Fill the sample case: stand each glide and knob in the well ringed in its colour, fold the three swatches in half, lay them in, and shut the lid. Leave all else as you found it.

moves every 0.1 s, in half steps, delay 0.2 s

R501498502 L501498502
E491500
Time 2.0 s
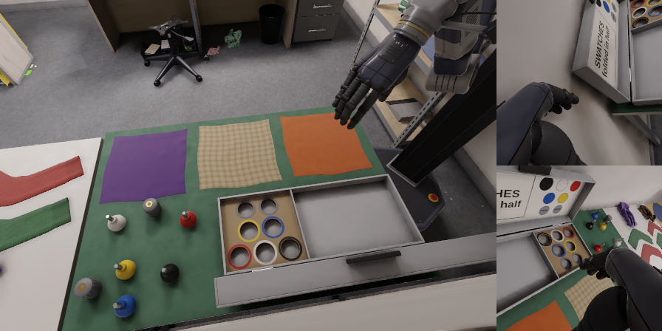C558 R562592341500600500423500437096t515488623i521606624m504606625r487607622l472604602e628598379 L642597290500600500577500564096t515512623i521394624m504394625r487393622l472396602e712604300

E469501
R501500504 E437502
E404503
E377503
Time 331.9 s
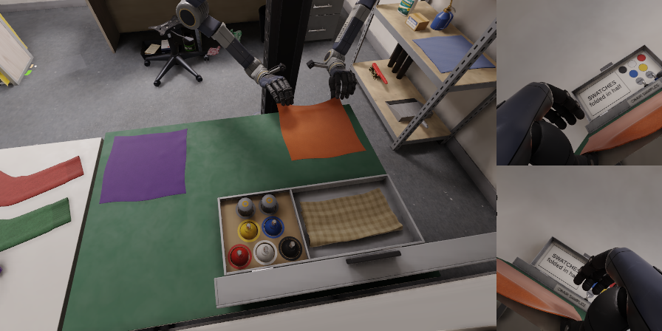C558 R534653410537547420519412458046t515516624i521577625m504577625r488578621l472580609e450606478 L579653417492547412504588547046t515484624i521423625m504423625r488422622l472420609e622602518

hold
R500502502t500504500i500496500m500496500r500496500l500495500 L500504502t500496500i500503500m500504500r500504500l500504500
R499506504t500505500i500495500m500495500r500495500 L499506504t500495500i500504500r500505500l500505500
R499506504t500505500i500495500m500495500r500495500l500495500 L499506504t500495500i500504500m500505500r500505500l500505500
R500504502t500504500i500495500m500495500r500495500l500495500 L502504502t500496500i500504500m500504500r500505500l500505500
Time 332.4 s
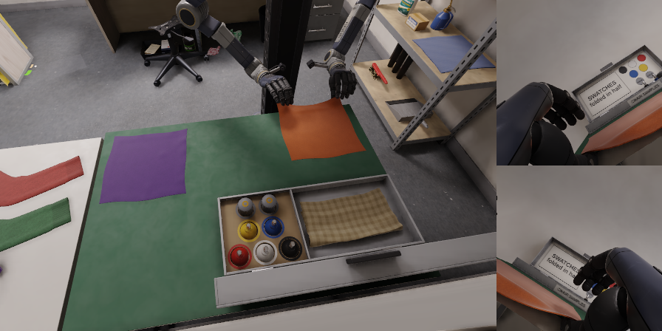C558 R533654411537547420519411458040t515519624i521574625m504574625r488575621l472576609e450606478 L579654418492547412504588547040t515481624i521425625m504426625r488425622l472424609e622602518

R500504502t500504500i500495500m500495500r500495500l500495500 L502504502t500496500i500504500m500504500r500505500l500505500
R500504502i500495500m500495500r500495500l500495500 L500504502t500496500m500504500r500505500l500505500
R500504502t500504500i500495500m500495500r500495500l500495500e503500508 L499504504t499496500i500504500m500504500r500505500l500505500
R498504502t500504500i500495500m500495500r500495500l501495500e503500508 L499504504t499496500m500504500r500505500l500505500
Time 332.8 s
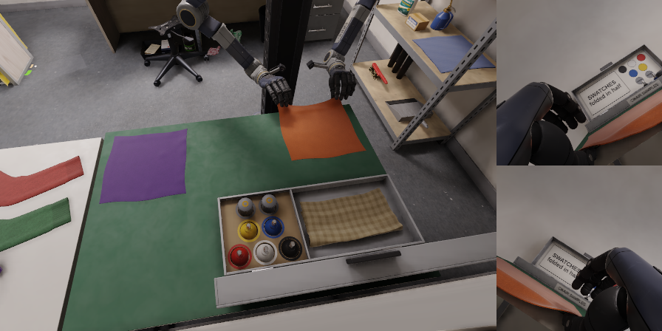C558 R533655411537547420519412458029t515524624i521568625m504567625r488568621l472570609e450606478 L580655418492547412504588547031t516476624i521430625m504431625r488432622l472430609e622602518

R497504504t500504500i500495500m500495500r500495500l501495500e502500502 L500504502t500496500i500503500m500504500r500505500l501505500
R499504504t500504500i500495500m500495500r500495500l500495500 L500504502t500496500i500503500m500504500r500505500l501506500
R500506502t500504500i500495500m500495500r500495500l500495500 L502504502t500496500i501503500m500504500r500505500l500505500
Rt500504500i500495500m500495500r500495500l500495500 L502504502t500496500i501503500m500504500r500505500l500505500
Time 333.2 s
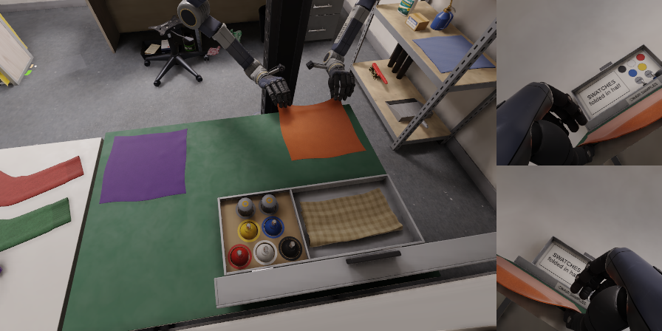C558 R533655412537547420519411458019t515528624i521562625m504562625r488563621l473565609e451606479 L580655419492547412504588547023t515472624i520433625m504435625r488437622l472436609e622603518

R498504502t500504500i500495500m500495500r500495500l500495500 L500504502t500496500i500503500m500504500r500505500l500505500
R498504502t500505500i500494500m500495500r500495500l500495500 L500504502t500495500i500503500m500505500r500505500l500505500
R500504502t499505500i500494500m500495500r500495500l500495500 L500504502t500495500i500504500m500505500r500505500l500505500
Rt499505500i500494499m500495500r500495500l500495500 Lt500495500i500504500m500505500r500506500l500505500
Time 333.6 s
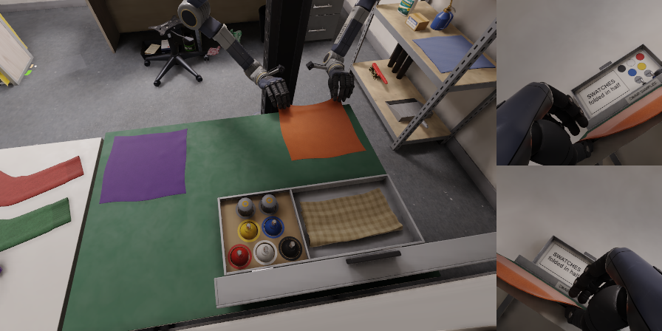C558 R533656412537547420519411458008t516533624i521556626m504555625r488556622l472558609e451606478 L580656419492547412504588547013t515467624i521437625m504440625r488444622l472443609e622603518

R500502502t500505500i500494499m500495500r500495500l500495500 Lt500495500i500504500m500505500r500506500l500506500
Rt500505500i500495499m500495500r500495500l500495500 L500500500t500495500i500504500m500505500r500505500
Rt500507499r500496500 Lt500495500i500504500m500505500
Rt501508498m500497498 Lt500494500i500504500m500505500
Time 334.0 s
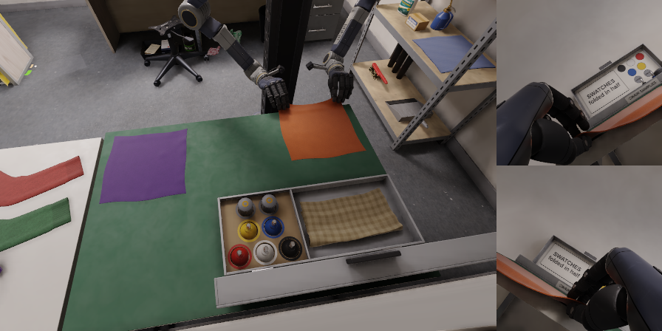C558 R533657413537547420519411458000t515536625i521551626m504550626r488549622l472551609e452607478 L580657420492547412504588547000t515460625i521443625m504447625r488452622l472450610e622603518

Rt502518494i499490496m500494496 Lt500493499i500505500m500506499
Rt503526490i498486494m501492496 Lt500497499i500506500
Rt503528489i498485494m501491496 Li500508499m500504498
Li499509497
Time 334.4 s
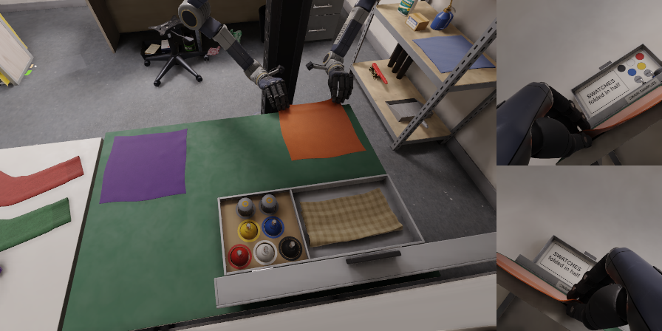C558 R533657413537547420519411458000t514536625i521550625m503549626r488547622l472549609e452607478 L580657420492547412504588547000t515461626i522444627m504449627r488453622l472451609e622603518

Lt501485495m500505497
Ri500484493 Lt502476492i498510496m501507497
Lt503470488i498514494m501509495
hold
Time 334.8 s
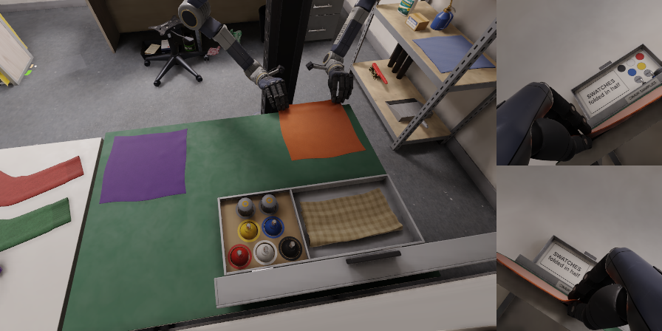C558 R533657413537547420519411458000t513536625i520551626m503548626r488547622l472549609e452607478 L580657420492547412504588547000t515462626i521448626m503450626r488453622l472451609e622603518

hold
Ri500483493
hold
hold
